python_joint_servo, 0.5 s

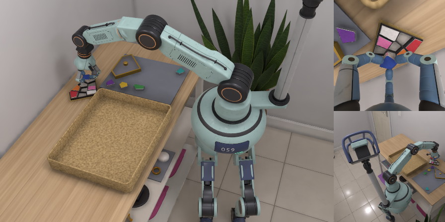R joints 112 58 59 10 56 -31, -298 -655 73, -10 -16 -98, 10 -98 15, 30, tips 0 -22 132, 20 10 132, -21 11 132. Torso joints 183. Base. Camera 1107 -228 1241, -71 -3 -71, 0 100 -4
arm.servo_j([1.951, 1.019, 1.038, 0.167, 0.971, -0.541])
arm.gripper.move(0.030)
arm.move_thumb(0.000, -0.022, 0.132)
arm.move_index(0.020, 0.010, 0.132)
arm.move_middle(-0.021, 0.011, 0.132)
torso.move(0.183)
base.move(0.000, 0.000, 0.000)

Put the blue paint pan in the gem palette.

arm.servo_j([1.925, 1.195, 0.685, 0.133, 1.225, -0.366])
arm.gripper.move(0.015)
arm.move_thumb(0.000, -0.014, 0.127)
arm.move_index(0.005, 0.006, 0.123)
arm.move_middle(-0.005, 0.003, 0.122)
